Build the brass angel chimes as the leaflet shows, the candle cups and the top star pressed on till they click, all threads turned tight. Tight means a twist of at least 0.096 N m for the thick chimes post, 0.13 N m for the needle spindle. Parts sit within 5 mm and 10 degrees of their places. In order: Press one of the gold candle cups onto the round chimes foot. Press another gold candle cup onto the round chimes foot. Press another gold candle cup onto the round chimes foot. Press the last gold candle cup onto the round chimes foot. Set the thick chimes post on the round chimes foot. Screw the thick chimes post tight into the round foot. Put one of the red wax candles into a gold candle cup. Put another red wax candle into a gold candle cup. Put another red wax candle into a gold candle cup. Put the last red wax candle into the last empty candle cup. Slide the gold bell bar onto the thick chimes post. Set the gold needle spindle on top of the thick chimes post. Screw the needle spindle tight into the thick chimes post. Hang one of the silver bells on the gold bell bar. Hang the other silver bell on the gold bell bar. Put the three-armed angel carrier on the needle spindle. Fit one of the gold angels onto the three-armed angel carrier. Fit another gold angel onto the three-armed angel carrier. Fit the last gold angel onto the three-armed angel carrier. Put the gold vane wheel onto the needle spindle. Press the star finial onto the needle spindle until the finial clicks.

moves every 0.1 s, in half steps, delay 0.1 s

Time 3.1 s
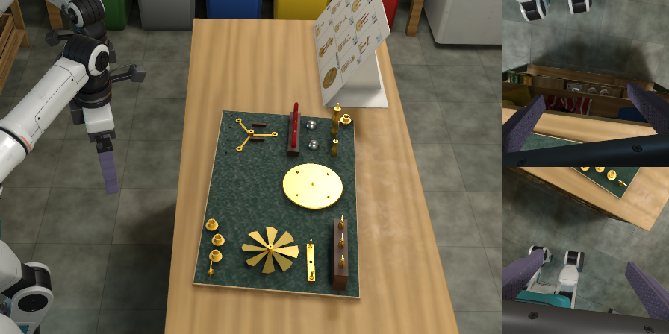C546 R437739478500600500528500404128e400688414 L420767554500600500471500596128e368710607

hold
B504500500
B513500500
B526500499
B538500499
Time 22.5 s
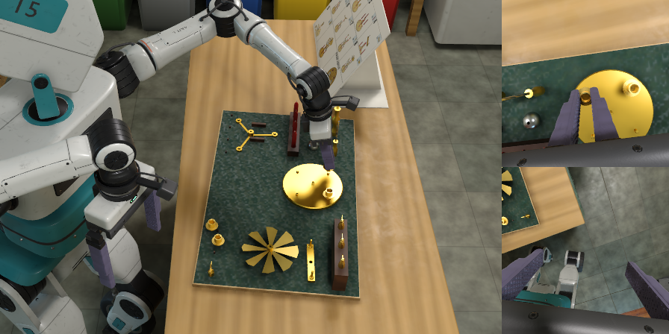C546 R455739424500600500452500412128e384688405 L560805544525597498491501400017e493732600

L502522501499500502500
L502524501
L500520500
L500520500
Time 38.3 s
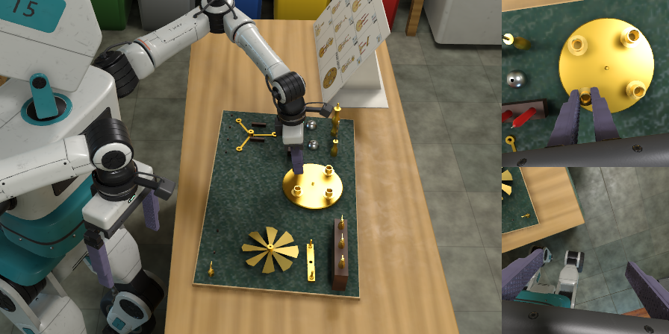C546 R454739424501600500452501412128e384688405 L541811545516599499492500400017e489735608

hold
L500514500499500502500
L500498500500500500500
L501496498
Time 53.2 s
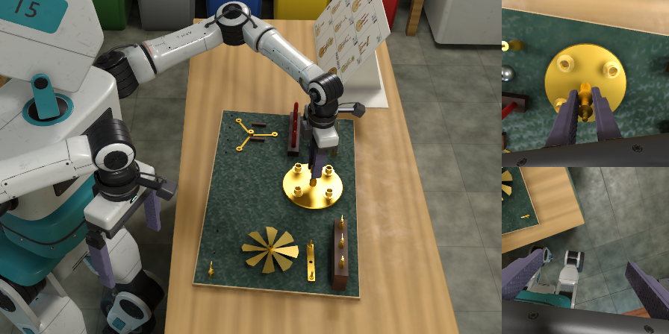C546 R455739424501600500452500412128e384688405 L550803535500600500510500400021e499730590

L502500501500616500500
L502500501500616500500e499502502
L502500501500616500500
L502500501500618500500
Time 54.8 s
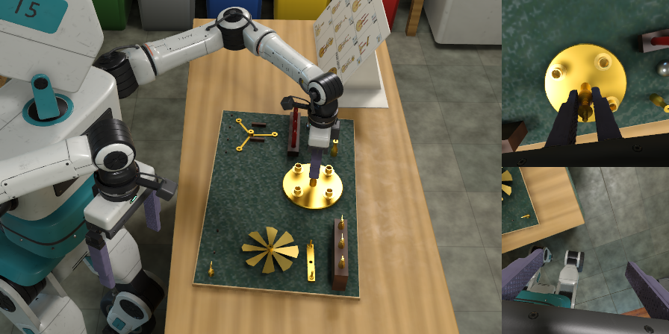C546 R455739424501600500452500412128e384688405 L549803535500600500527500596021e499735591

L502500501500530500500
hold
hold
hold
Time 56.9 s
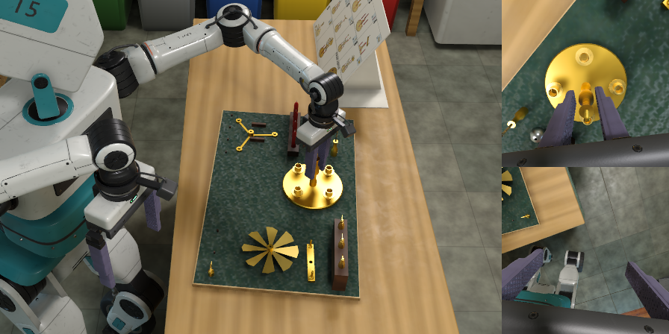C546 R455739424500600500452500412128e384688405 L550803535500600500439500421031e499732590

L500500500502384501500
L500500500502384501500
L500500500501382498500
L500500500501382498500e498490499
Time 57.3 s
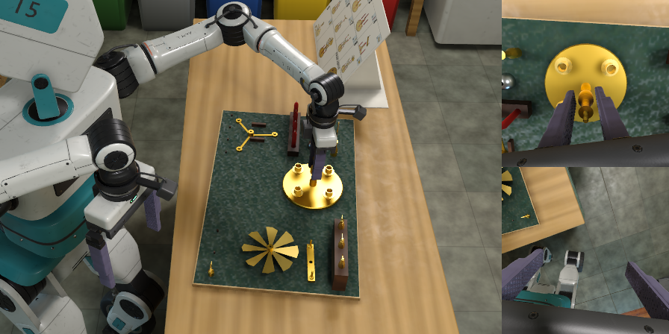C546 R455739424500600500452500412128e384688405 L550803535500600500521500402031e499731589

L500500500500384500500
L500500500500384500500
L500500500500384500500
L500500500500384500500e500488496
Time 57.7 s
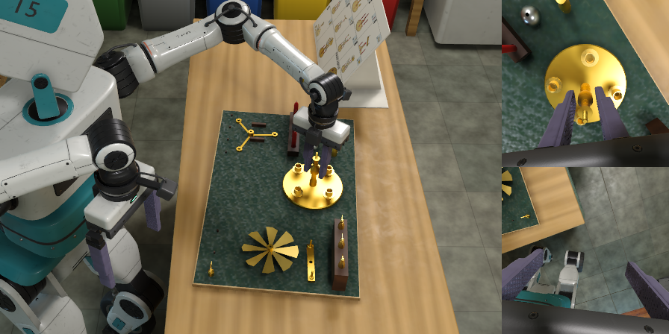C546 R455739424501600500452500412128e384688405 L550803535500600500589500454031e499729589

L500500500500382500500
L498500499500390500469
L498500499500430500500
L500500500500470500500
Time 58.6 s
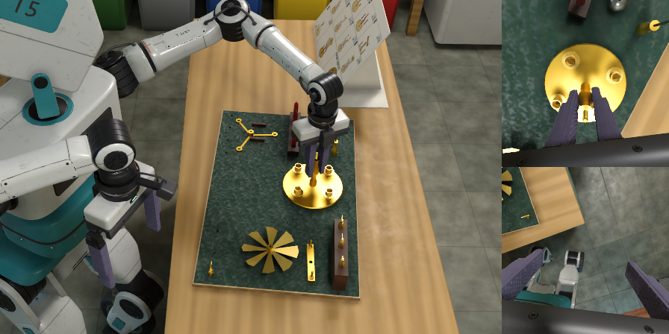C546 R455739424501600500452500412128e384687405 L549803535500600500592500539021e498727589

L502500501500598500500
L502500501500616500500e500502500
L502500501500616500500
L500500500500616500500
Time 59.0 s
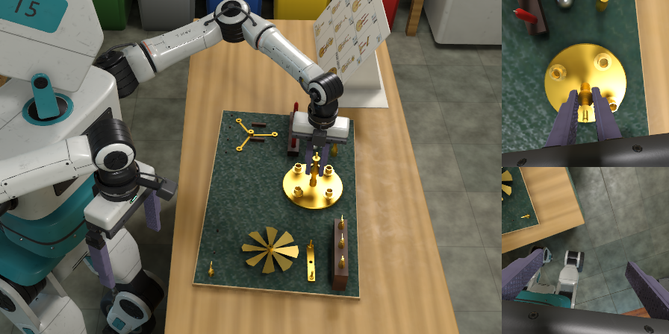C546 R455739424501600500452500412128e384688405 L549803535500600500596500473021e498728589

L500500500500616500500
L500500500500616500500
L500500500500616500500
L500500500500618500500e500502500
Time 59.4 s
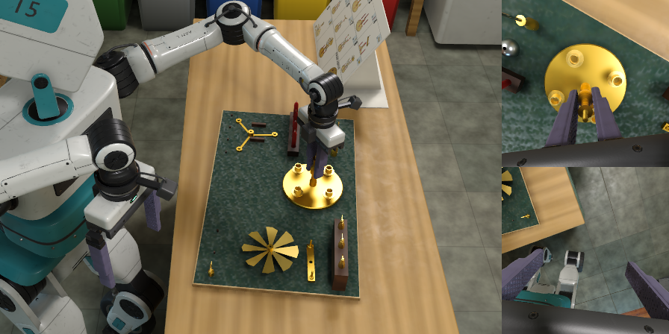C546 R455739424501600500452500412128e384688405 L550803535500600500541500409021e499730590

L500500500500618500500
L500500500500616500500
L500500500500616500500
L500500500500618500500
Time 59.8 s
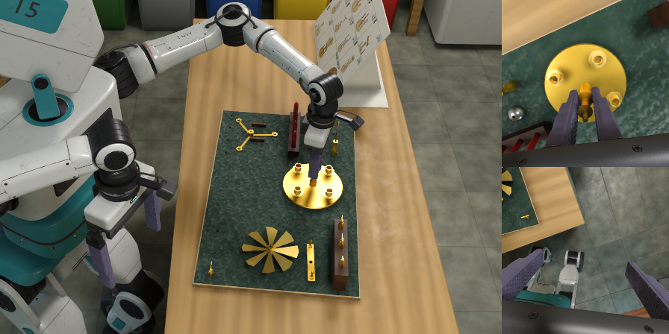C546 R455739424500600500452500412128e384688405 L550803535500600500456500410021e499731590

L502500501500618500500e500500500
L501500503500616500500
L501500503500616500500
L502500501500616500500
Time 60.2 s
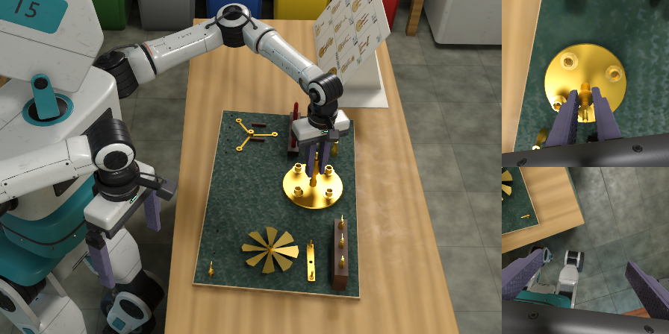C546 R455739424501600500452500412128e384688405 L549803535500600500403500477021e499732590

L502500501500618500500
L502500501500618500500e500500500
L502500501500616500500
L502500501500616500500
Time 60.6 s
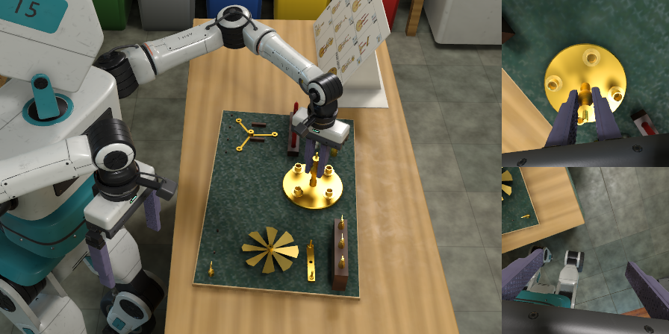C546 R455739424501600500452500412128e384688405 L549803535500600500414500551021e499734591

L502500501500616500500
L502500501500616500500
L502500501500616500500e500500500
L502500501500618500500
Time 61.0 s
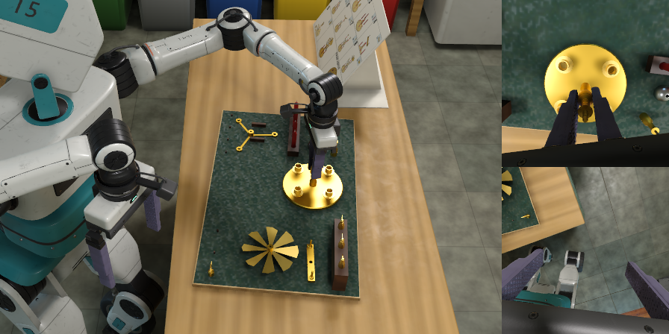C546 R455739424501600500452500412128e384688405 L549803535500600500495500600021e499735591

L502500501500610500510
L502500501500572500500
L502500501500530500500
hold
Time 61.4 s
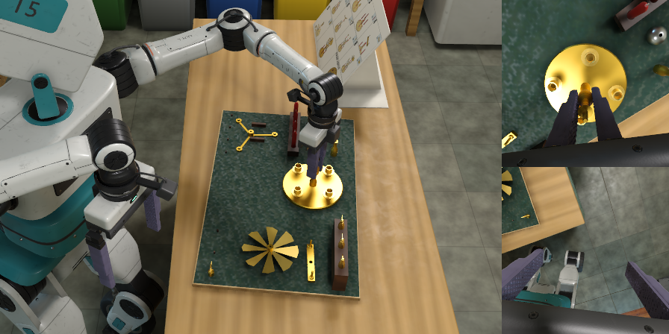C546 R455739424501600500452500412128e384688405 L549803535500600500557500582021e499736591

hold
hold
hold
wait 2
L500500500500452500500
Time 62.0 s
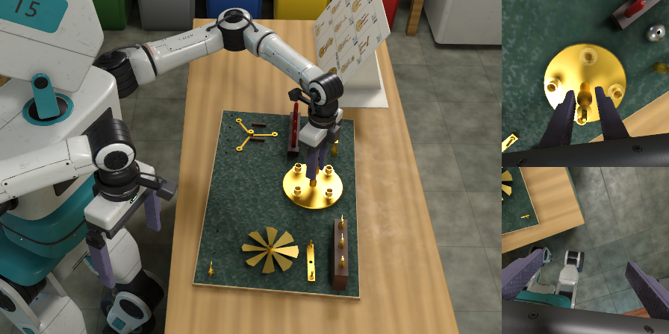C546 R455739424500600500452500412128e384688405 L550803535500600500557500582031e499736591

L500500500500404500500e501492496
L500500500500386500500
L501498498500384500500
L500500500500382500500
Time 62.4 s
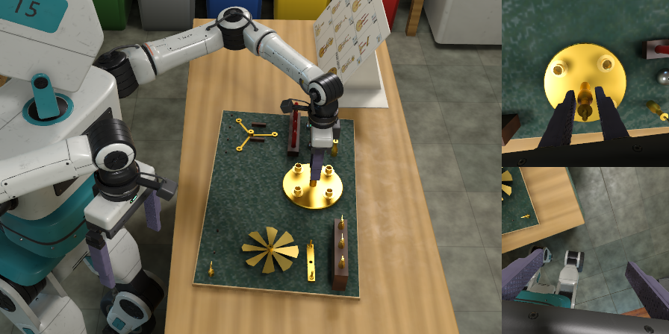C546 R455739424501600500452500412128e384688405 L550803535500600500494500600031e499735591

L500500500500382500500e498490499
L500500500500384500500
L500500500500384500500
L500500500500382500500
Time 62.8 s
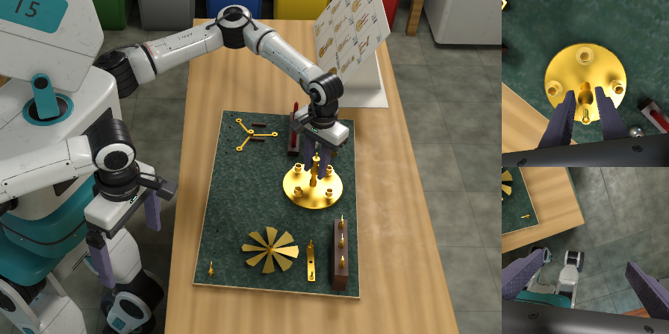C546 R455739424500600500452500412128e384688405 L550803535500600500419500559031e499733590

L500500500500382500500
L500500500500384500500e498492499
L500500500500384500500
L500500500500384500500
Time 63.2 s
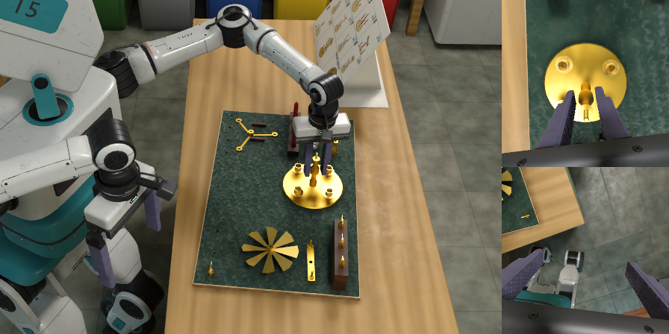C546 R455739424500600500452500412128e384688405 L550803535500600500401500486031e499733590

L500500500500384500500
L500500500501382498500e498490499
L500500500501382498500
L498500499500384500500
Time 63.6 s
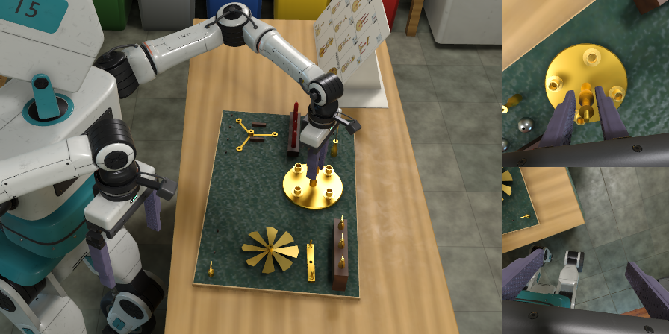C546 R455739424500600500452500412128e384688405 L550803535500600500458500409031e499731590

L500500500500384500500
L500500500500384500500
L500500500500384500500e500488496
L500500500500384500500
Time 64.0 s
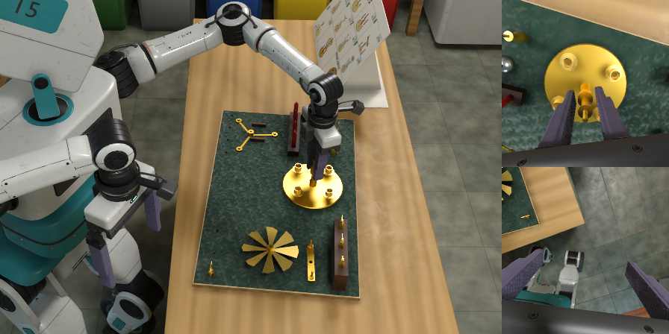C546 R455739424500600500452500412128e384688405 L550803535500600500532500405031e499731590

L500498500500382500500
L500500500502382501500
L500502500502384501500
L500500500500384500500e499488497
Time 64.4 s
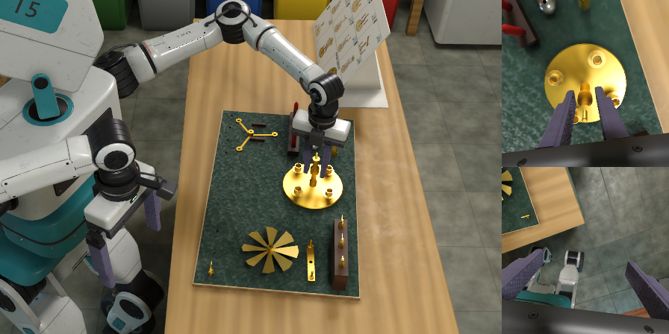C546 R455739424500600500452500412128e384688405 L550803535500600500597501475031e499729589

L500500500500390500469
L500498500500428500500
L500500500500470500500
hold
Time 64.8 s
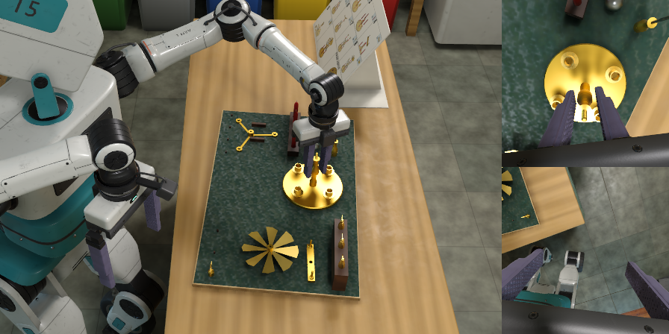C546 R455739424501600500452500412128e384687405 L550803535500600500592500538029e498727589

hold
L502502501500500500500
hold
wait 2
L501502503500548500500
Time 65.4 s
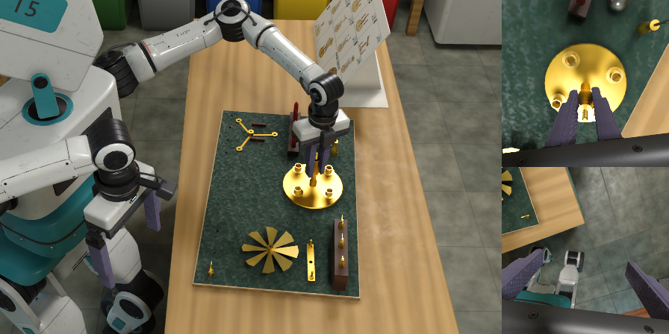C546 R455739424501600500452500412128e384687405 L549803535499600500592501540021e498727589

L501502503500598500500
L501502503500616500500
L502502501500618500500e500504500
L502502501500618500500
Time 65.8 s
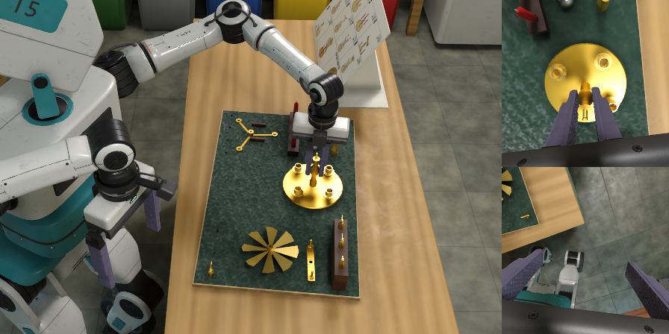C546 R455739424501600500452500412128e384687405 L549803535500600500596501474021e499729589

L502502501500618500500
L502502501500618500500
L502502501500618500500
L502502501500618500500e499500502
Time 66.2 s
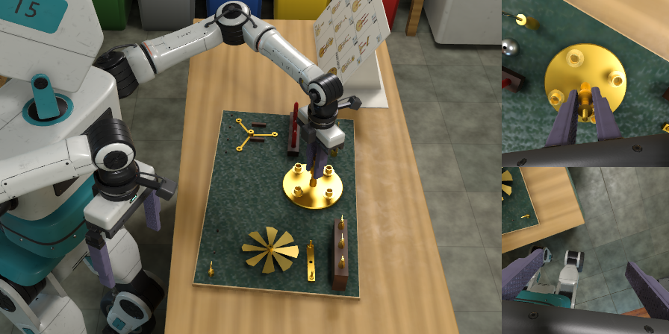C546 R455739424501600500452500412128e384688405 L549803535500600501541500409021e499730589

L502502501500618500500
L502502501500618500500
L502502501499618502500
L502502501499618502500
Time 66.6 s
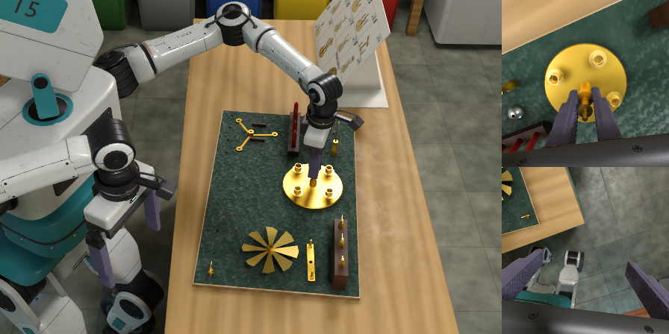C546 R455739424501600500452500412128e384688405 L549803535500600500457500410021e499731590

L502502501500618500500
L502502501500618500500e499502502
L502502501500618500500
L502502501500618500500
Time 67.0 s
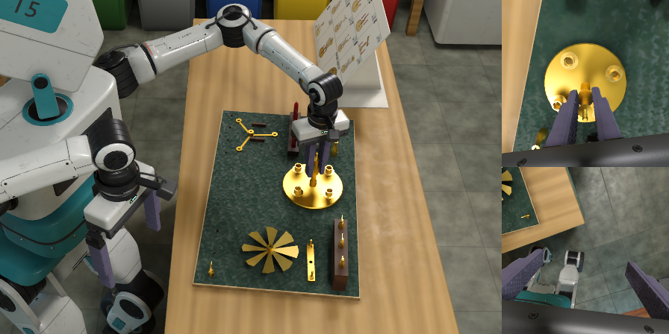C546 R455739424501600500452500412128e384688405 L549803535500600500403500476021e499732590

L502502501500618500500
L500502500500618500500
L500502500500616500500e500500500
L500502500499616502500
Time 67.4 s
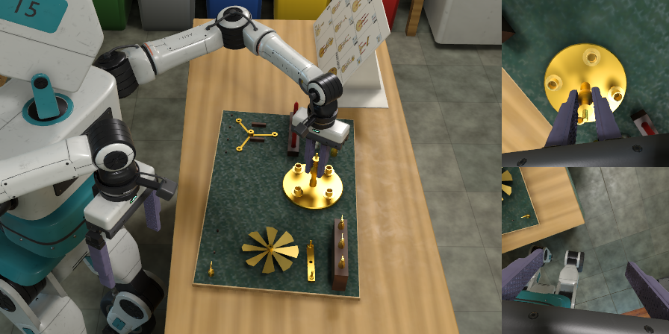C546 R455739424501600500452500412128e384688405 L550803535500600500420500560021e499734591

L500502500499616502500
L500502500500618500500
L500502500500618500500
L500502500500616500500e500500500
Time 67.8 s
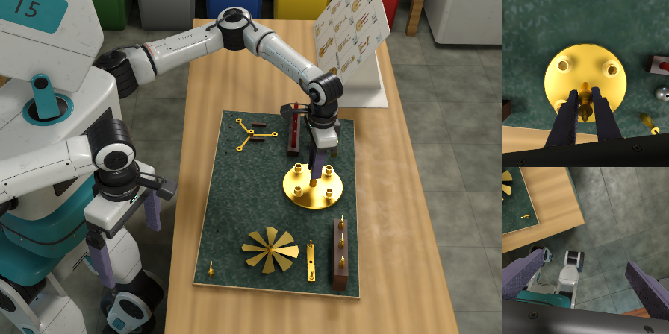C546 R455739424501600500452500412128e384688405 L550803535500600500495500600021e499735591

L500502500500608500510
L500502500500572500500
L500502500500530500500
L500502500500508500500
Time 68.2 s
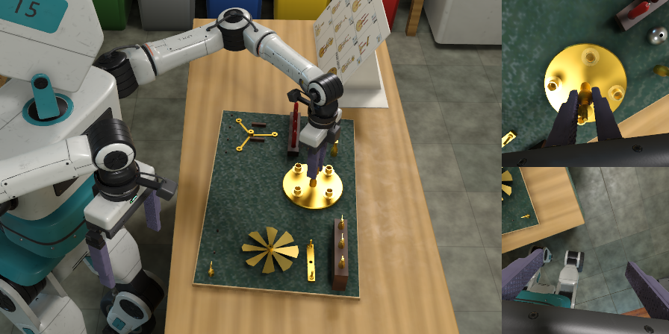C546 R455739424501600500452500412128e384688405 L550804535500600500556500583030e499735591

L500498500
L500498500
hold
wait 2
L500500500500450500500
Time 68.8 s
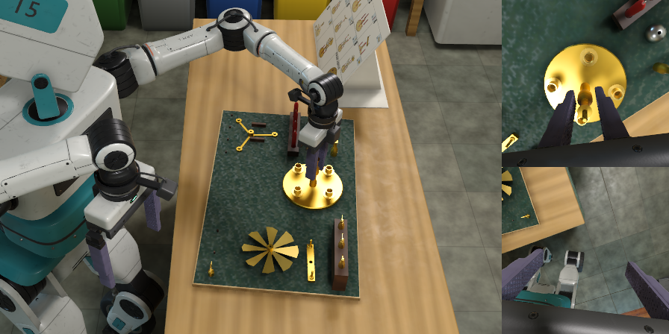C546 R455739424500600500452500412128e384688405 L550804535500600500557500582031e499736591

L500500500500402500500
L500500500500384500500e501492496
L500500500500382500500
L500500500500382500500
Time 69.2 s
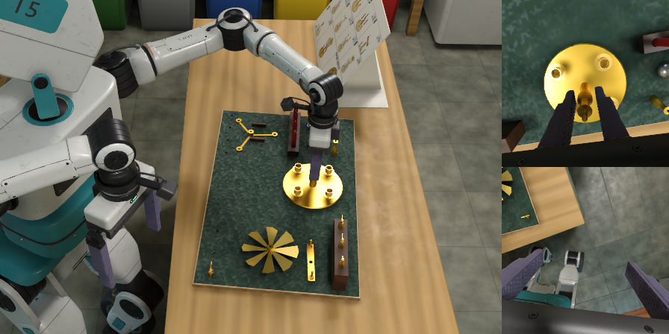C546 R455739424500600500452500412128e384688405 L550804535500600500514500599031e499735591

L500500500500382500500
L500500500500382500500e498490499
L500500500500382500500
L500500500500382500500
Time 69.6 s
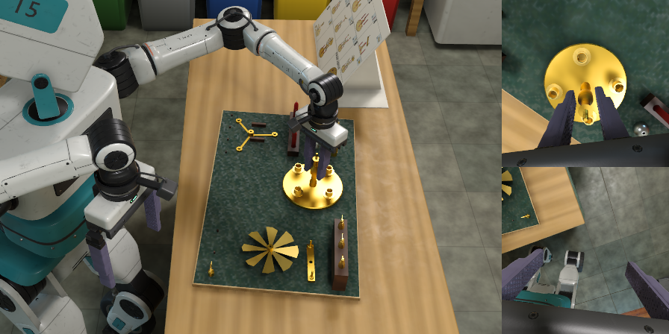C546 R455739424500600500452500412128e384688405 L550804535500600500424500565031e499734591

L500500500500382500500
L500500500500382500500
L500500500500382500500e498490499
L500500500500382500500
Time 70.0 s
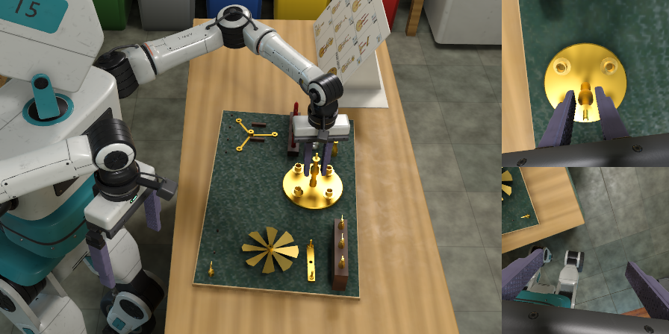C546 R455739424500600500452500412128e384688405 L550803535500600500402500483031e499733590

L500500500500382500500
L500500500500382500500
L500500500500382500500
L500500500500382500500e499490497
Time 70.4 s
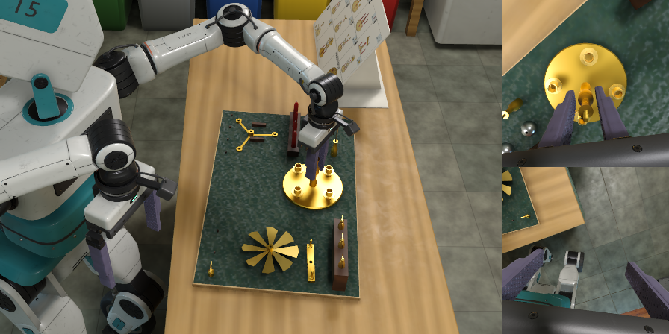C546 R455739424500600500452500412128e384688405 L550804535500600500451500413031e499732590

L500500500502382501500
L500500500503382499500
L500500500501380498500
L500500500500380500500e498490499
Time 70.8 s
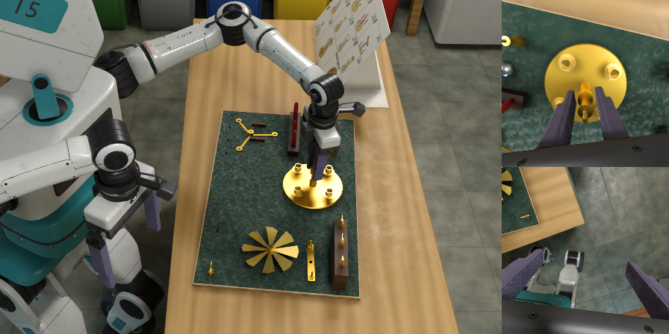C546 R455739424500600500452500412128e384688405 L550804535500600501537501407031e499730589

L500500500500382500500
L500500500500382500500
L500500500500390500469
L500500500500428500500
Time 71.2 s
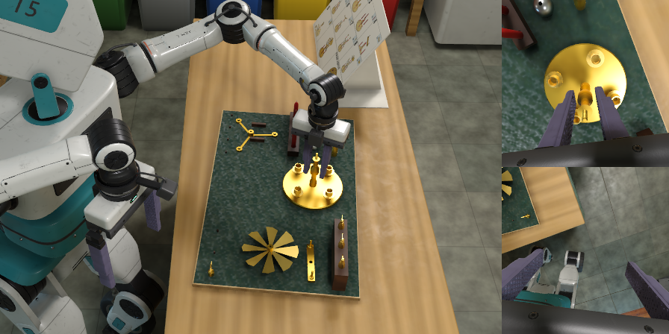C546 R455739424501600500452500412128e384687405 L550804535500600500596500471031e499729589

L500500500500470500500
L500500500500492500500
hold
hold
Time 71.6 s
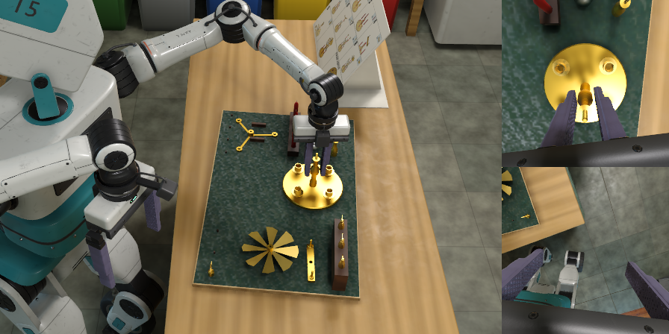C546 R455739424500600500452500412128e384687405 L549804535500600500600500504022e498728589

hold
hold
L502500501500546500500
L502500501500592500500e501500498
L502500501500608500500
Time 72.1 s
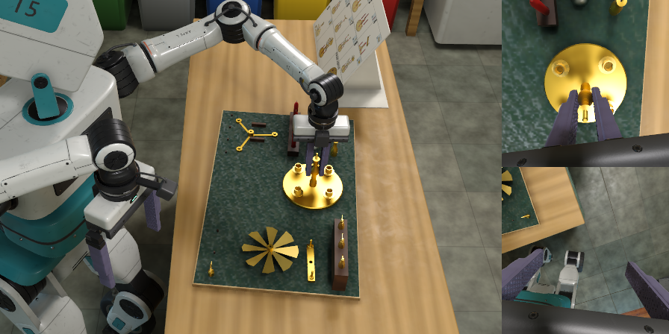C546 R455739424501600500452500412128e384687405 L549804535500600500600500491021e499729589

L502500501500610500500
L500500500500610500500
L500500500500610500500
L502500501500610500500e500502500
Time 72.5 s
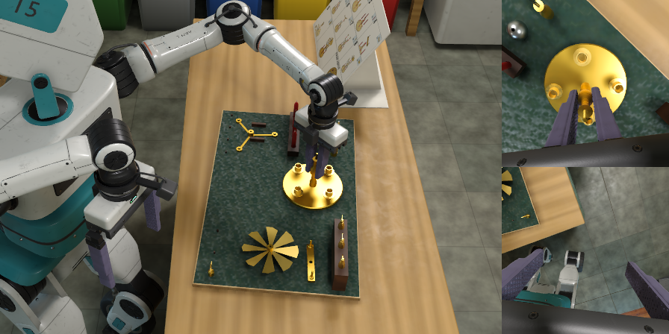C546 R455739424501600500452500412128e384688405 L550804535500600500569500427021e499730590

L502500501500610500500
L502500501500610500500
L502500501500610500500
L500500500500610500500
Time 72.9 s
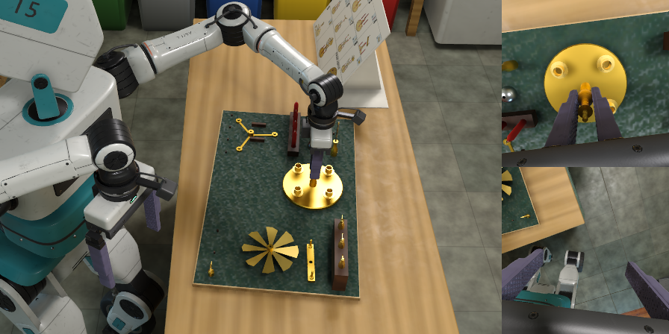C546 R455739424501600500452500412128e384688405 L550804535500600500483500401021e499731590

L500500500500610500500e500500500
L502500501500610500500
L502500501500610500500
L502500501500612500500
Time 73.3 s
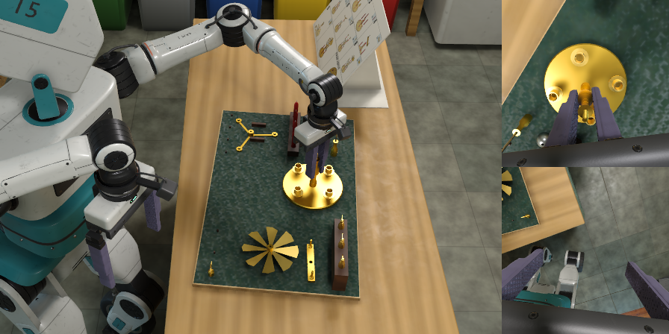C546 R455739424501600500452500412128e384688405 L550804535500600500416500445021e499732590

L500500500500496500500
hold
hold
hold
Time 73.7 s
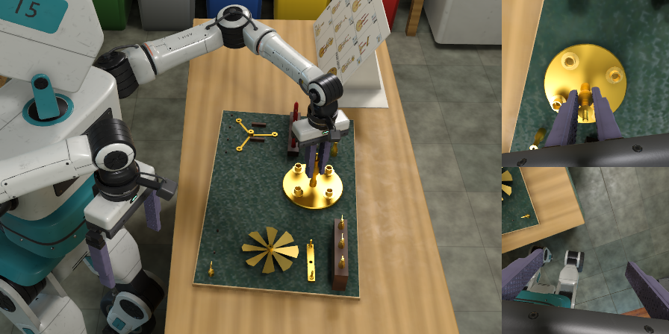C546 R455739424501600500452500412128e384688405 L550804535500600500408500461021e499733590

hold
L500500500500536500500
L500500500500572500500
L500500500500586500500e501498498
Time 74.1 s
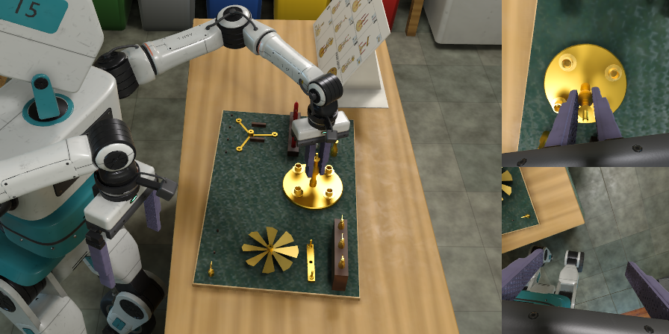C546 R455739424501600500452500412128e384688405 L550804535500600500402500478021e499733590

L500502500500586500500
L502502501500588500500
L502502501500582500500
L502502501500554500500
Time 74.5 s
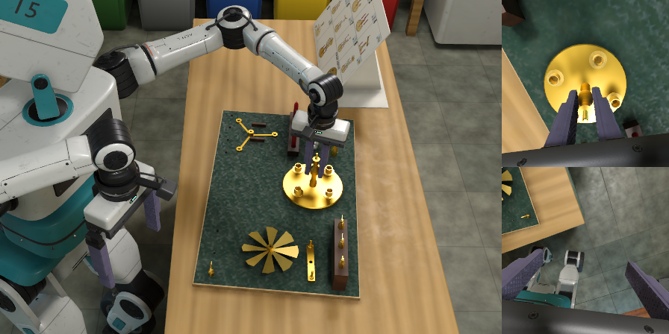C546 R455739424501600500452500412128e384688405 L549804535500600500406500533022e499734590

hold
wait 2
L502502501500502500519
hold
hold
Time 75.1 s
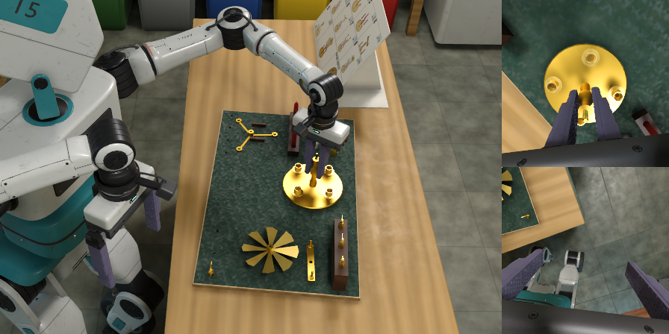C546 R455739424501600500452500412128e384688405 L549804535500600500416500554021e499734590

hold
hold
hold
L498484499
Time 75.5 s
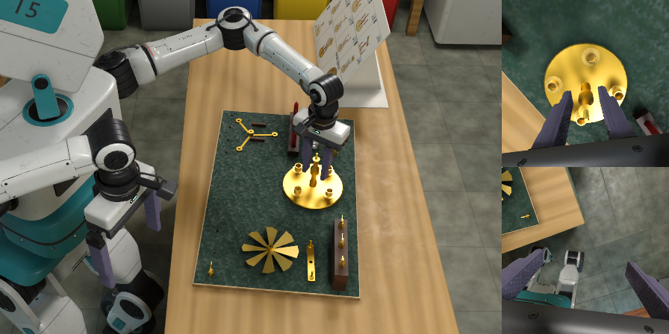C546 R455739424501600500452500412128e384688405 L550804535500600500416500554040e499734590

L498458499
L499428502500498500485
L498400506498494499500e493460497
L492414527497470497500
